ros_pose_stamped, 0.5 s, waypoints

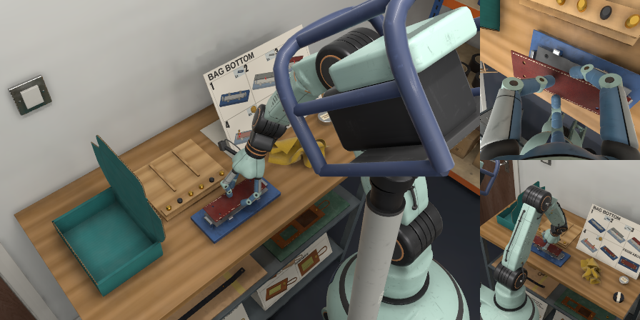R 404 89 81, 9 41 -91, -20 -89 -42, 40, tips 0 -17 141, 30 8 144, -33 10 146. Base. Camera -162 612 1095, 48 -46 -75, -69 -73 0
pose: {position: {x: 0.4040, y: 0.0891, z: 0.0809}, orientation: {x: -0.971, y: 0.109, z: -0.020, w: 0.211}}
gripper: {position: 0.0396}
thumb: {thumb_x: 0.0000, thumb_y: -0.0175, thumb_z: 0.1410}
index: {index_x: 0.0301, index_y: 0.0080, index_z: 0.1444}
middle: {middle_x: -0.0332, middle_y: 0.0102, middle_z: 0.1460}
base: {forward: 0.0000, left: 0.0000, turn_left: 0.000}

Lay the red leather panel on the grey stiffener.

pose: {position: {x: 0.4108, y: 0.0826, z: 0.0673}, orientation: {x: -0.975, y: 0.137, z: 0.035, w: 0.172}}
gripper: {position: 0.0250}
thumb: {thumb_x: 0.0000, thumb_y: -0.0167, thumb_z: 0.1408}
index: {index_x: 0.0097, index_y: 0.0056, index_z: 0.1378}
middle: {middle_x: -0.0090, middle_y: 0.0055, middle_z: 0.1380}
base: {forward: -0.0001, left: 0.0000, turn_left: 0.000}
